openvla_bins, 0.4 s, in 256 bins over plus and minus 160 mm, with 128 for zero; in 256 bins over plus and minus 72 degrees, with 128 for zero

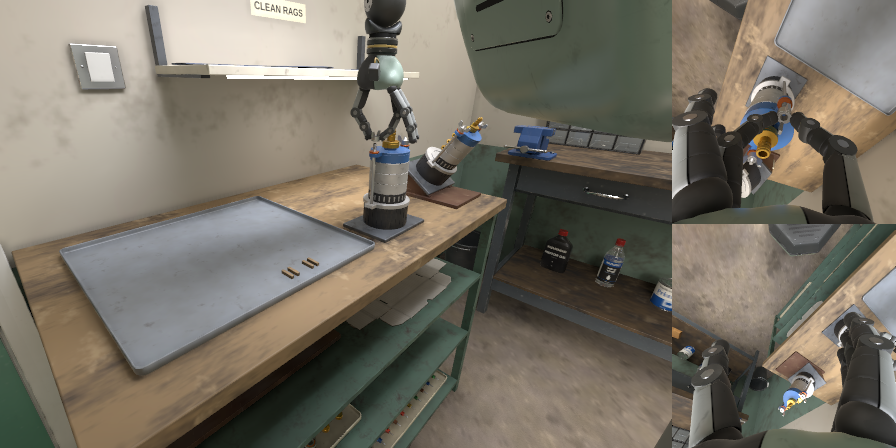R 394 -257 551, -2 92 40, -100 -1 -2, 126, tips 0 -75 145, 23 74 147, 0 74 147, -23 74 147. L 86 -195 713, -2 92 40, -95 -15 29, 12, tips 0 16 145, 23 -80 145, 0 -14 146, -23 -79 145. Base. Camera 343, 2 -92 -40

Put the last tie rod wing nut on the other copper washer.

128 128 128 128 128 128 255 128 128 128 128 128 128 128 128 128 128 128 128 128 133 132 128 128 128 0 128 128 128 128 128 128 128 128 128 128 128 128 128 128 128
